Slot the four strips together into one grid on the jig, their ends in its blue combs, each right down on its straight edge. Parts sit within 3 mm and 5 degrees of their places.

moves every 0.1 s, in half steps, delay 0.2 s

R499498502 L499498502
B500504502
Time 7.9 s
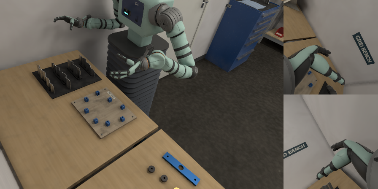C543 R406653544482502402408466516081t513490603i518589604m503589605e487675632 L492635435402492516518461590081t513510603i518411604m503411605e596664483

B499513507
B499525513
B498537519
B497548524
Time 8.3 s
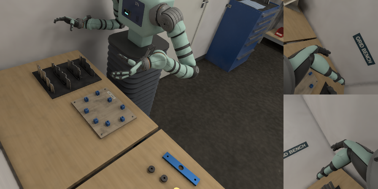C543 R407654541483502401407466515081t513490603i518589604m503589605e488675630 L495635434401492514516461591081t513510603i518411604m503411605e598664482

B497556528
B497560531
B496562532
B496561531
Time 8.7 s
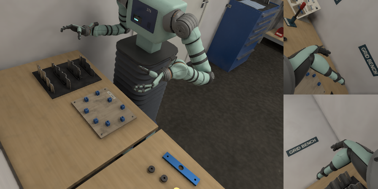C543 R426653515491503400406465508081t513490603i518589604m503589605e497675613 L522635415401492507509461591081t513510603i518411604m503411605e618663473

B497557529
R498498504 B497550526
B498541521
B499530515
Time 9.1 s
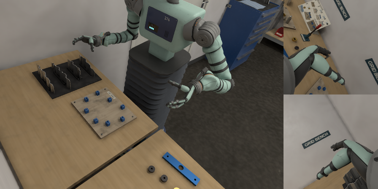C543 R449653489500503400406465499081t513490603i518589604m503589605e511675592 L554635398400492497501461592081t513510603i518411604m503411605e644664465

B499518509
hold
hold
hold
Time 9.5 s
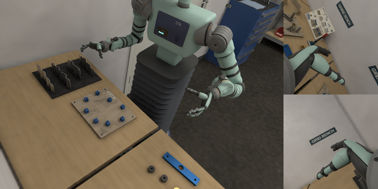C543 R460653478504503400406465495081t513490603i518589604m503589605e518675582 L568635391401491493497461592081t513510603i518411604m503411605e657664461

hold
hold
hold
hold
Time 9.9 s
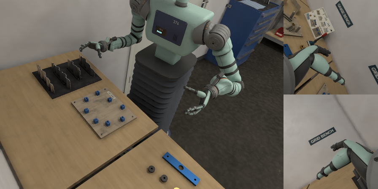C543 R458653479504502400406466495081t513490603i518589604m503589605e519675582 L567635392401492493497461592081t513510603i518411604m503411605e658664461

L498496501
hold
hold
R494502502504500502500t500504501i500496501m500496500
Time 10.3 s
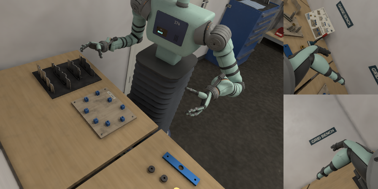C543 R459653478504503400406465495081t513490603i518589604m503589605e519675582 L567635392401492493497461592081t513510603i518411604m503411605e658664461

R490506500511502505500t500510501i500490501m500490500
R482510499520502507500t500511501i500488501m500488500
R474514502527502510500t500513500i500488500m500488500
R470518503529502513500t500511500i500489500m500488500
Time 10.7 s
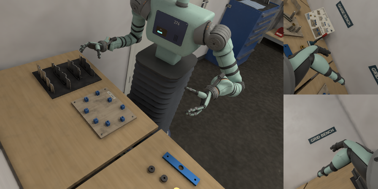C543 R457655479503508400407464494073t513496605i518581606m503583605e518675582 L567635392401492493497461592081t513510603i518411604m503411605e658664461

R467522502533504515500t500511500i500489500m500488500
R468520501535504514500t500511500i500490500m500488500
R470518500535504514500t500511499i500495499m500498499
R471516501535504514500t500500499i500498500m500499500
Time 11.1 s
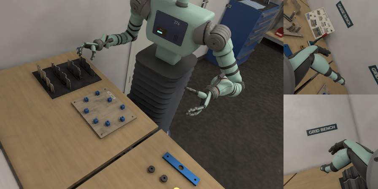C543 R451660479499532405411456486045t513510605i518567606m503568605e510674584 L567635392401492493497461592081t513510603i518411604m503411605e658664461

R472512503534502512500t500502500i500498500m500498500
R472512503534502512500t501512498i500490498m500494499
R474514502534504512500t500501500i500498500m500498500
R477512502534504512500t500506499i500496499m500497499
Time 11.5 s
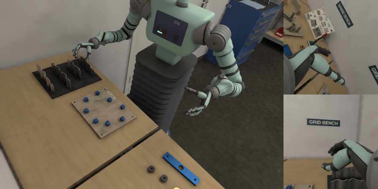C543 R444664479493555417415452476036t513515604i518563605m503564605e500672585 L567635392401492493497461592081t513510603i518411604m503411605e658664461

R480510503534504512500t499495501i500504501m500501501
R481508504537504513500
R482506506537502513500t500496501
R482506506534502512500e458486491
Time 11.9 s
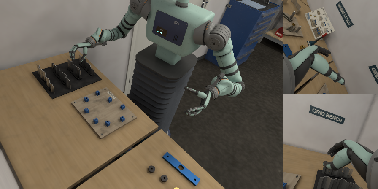C543 R439668480485573433419452466029t513520604i518560605m503562605e492670584 L567635392401492493497461592081t513510603i518411604m503411605e658664461

R484508505534504512500e461488487
R484508505535504511500e463492480
R482510506535502511500
R481510504534502510500
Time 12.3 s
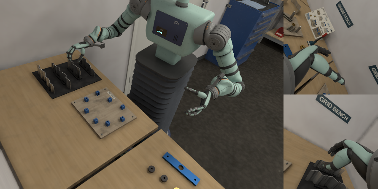C543 R435671482475586455423455455033t513517605i518562605m503562605e483667581 L567635392401492493497461592081t513510603i518411604m503411605e658664461

R482512503534504510500
R482512503535504511500
R481512504535504511500
R480512503535502511500
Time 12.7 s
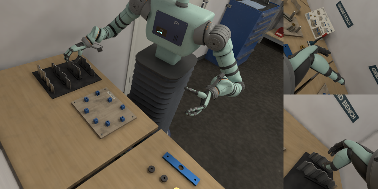C543 R430674484467592480425462446033t513517605i518562605m503562605e476666576 L567635392401492493497461592081t513510603i518411604m503411605e658664461

R480514503536502508500
R477516502536504508500
R477516502534504510500
R478516501534502510500
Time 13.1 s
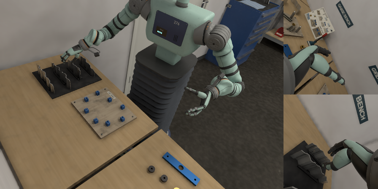C543 R425678485460592506427472438033t513517605i518562605m503562605e472666568 L567635392401492493497461592081t513510603i518411604m503411605e658664461

R477516502534502510500
R477518502534504510500
R478518504536504508500e484492467
R478518504536502508500
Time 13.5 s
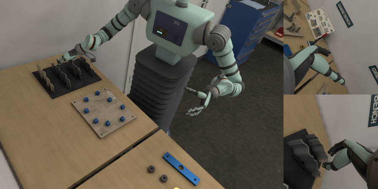C543 R420682486454583530427484434033t513517605i518562605m503562605e469666561 L567635392401492493497461592081t513510603i518411604m503411605e658664461

R477518502533502508500
R481524501528502507500
R487530502519502506500
R494528502510500503500
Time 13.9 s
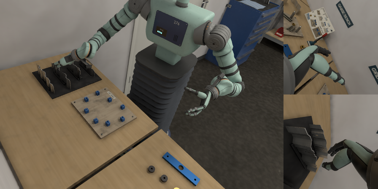C543 R414687487450569552426497433033t513517605i518562605m503562605e466664554 L567635392401492493497461592081t513510603i518411604m503411605e658664461

R500520503503500500500
hold
R501500502500500500500
hold
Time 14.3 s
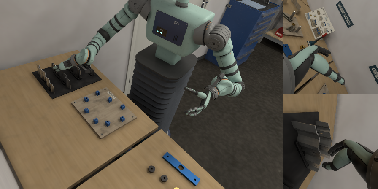C543 R413692488449564557425500433033t513517605i518562605m503562605e465664551 L567635391401492493497461592081t513510603i518411604m503411605e658664461

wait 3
R501496502
R502494503
hold
hold
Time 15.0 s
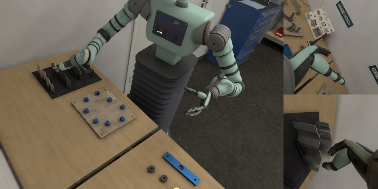C543 R413692488449564557425500433033t513517605i518562605m503562605e465664551 L567635392401492493497461592081t513510603i518411604m503411605e658664461

hold
R498508504t500507500i500494500m500494500
R495520506t500512500i500489500m500488500
R493532510t500504499i500498499m500498499
R491538514t501510498i500494499m500497499
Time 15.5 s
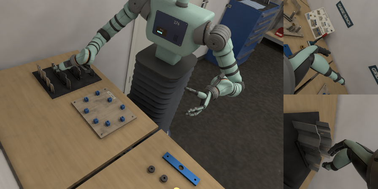C543 R413693488449564557425500433031t513518605i518561605m503561606e466664551 L567635392401492493497461592081t513510603i518411604m503411605e658664461

R491534514t500503500i500496500m500496500
R493524510500498500500t500502501i500497501m500496501
R495510506t499500501i500498500m500496500
Rt500506499i500496499m500498499
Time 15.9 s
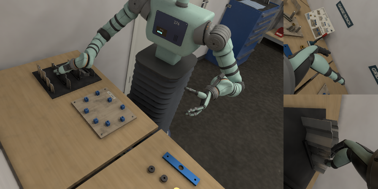C543 R411701490449564557425500433013t513528604i518553605m503555605e466664553 L567635392401492493497461592081t513510603i518411604m503411605e658664461

Rt500501500i500499500m500499500
Rm500499500
Rt501506499i500494499m500494499
Rm500493498
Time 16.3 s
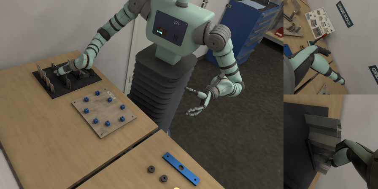C543 R410703491449564557426500433008t513530604i518550605m503551605e465664554 L567635392401492493497461592081t513510603i518411604m503411605e658664461

Ri500493498m500493497
Rt500504499i499494498
Rt500506499i499492497m501494497
Rt500509498i499491496m501493496
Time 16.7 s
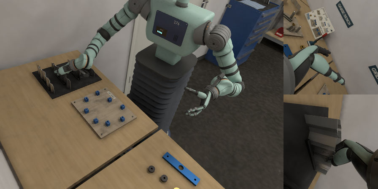C543 R410703491449564557426500433000t514533604i518545604m503545604e465664554 L567635392401492493497461592081t513510603i518411604m503411605e658664461

Rt500511497m501493496
Rt501514495i500491496m500493496
Rt501516494
hold
hold
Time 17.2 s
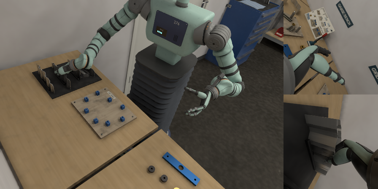C543 R410703491449564557426500433000t513533605i518543604m504543603e465664554 L567635392401492493497461592081t513510603i518411604m503411605e658664461

R503490500e494496499
R503480500500502500500
R501460502
R501442502
R501426502
